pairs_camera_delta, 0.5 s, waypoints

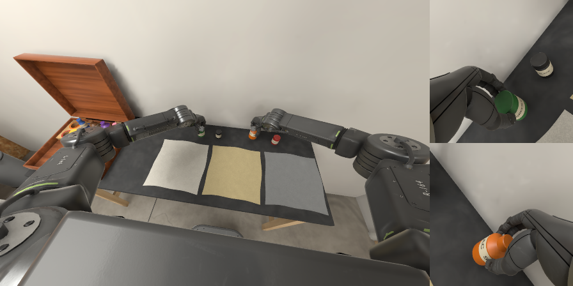R 206 -63 736, 0 57 82, -12 -82 56, 35, tips 13 13 104, 20 61 105, 5 60 105, -8 34 51, -18 33 46. L -76 -71 749, 0 57 82, -40 75 -52, 31, tips 13 -17 104, 20 -61 105, 5 -60 105, -8 -34 48, -18 -34 44. Base. Head 8 55. Camera 1479, 0 -57 -82

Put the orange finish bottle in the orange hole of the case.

R: position x=-53 y=-21 z=-76 rotation rx=+0.1 ry=-2.9 rz=-5.0 grip=-15 thumb thumb_x=+1 thumb_y=+19 thumb_z=-3 index index_x=-1 index_y=-10 index_z=-2 middle middle_x=+0 middle_y=-7 middle_z=-2 ring ring_x=+0 ring_y=+1 ring_z=-3 little little_x=+0 little_y=+1 little_z=-2 | L: position x=-40 y=-16 z=-76 rotation rx=-0.4 ry=+2.5 rz=+3.7 grip=-15 thumb thumb_x=+2 thumb_y=-18 thumb_z=-4 index index_x=-1 index_y=+10 index_z=-2 middle middle_x=+0 middle_y=+8 middle_z=-2 ring ring_x=+0 ring_y=-1 ring_z=-1 little little_x=+0 little_y=-1 little_z=-1 | base forward=+0 left=+0 turn_left=+0.0
